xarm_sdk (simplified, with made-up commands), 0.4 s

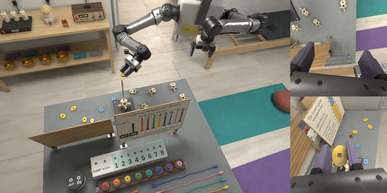R 566 -488 401, 63 -64 -43, -74 -67 -9, 32. L 515 -56 560, 0 0 -100, 0 100 0, 94. Base. Camera 1289 -362 1258, -54 1 -84, -6 100 5
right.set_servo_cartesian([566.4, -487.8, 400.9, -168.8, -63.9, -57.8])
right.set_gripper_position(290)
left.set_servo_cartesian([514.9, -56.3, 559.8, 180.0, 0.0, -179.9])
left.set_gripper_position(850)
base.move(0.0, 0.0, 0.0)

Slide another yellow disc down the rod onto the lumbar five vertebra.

right.set_servo_cartesian([599.4, -499.4, 407.2, -180.2, -59.0, -56.5])
right.set_gripper_position(207)
base.move(0.1, 0.1, 0.0)
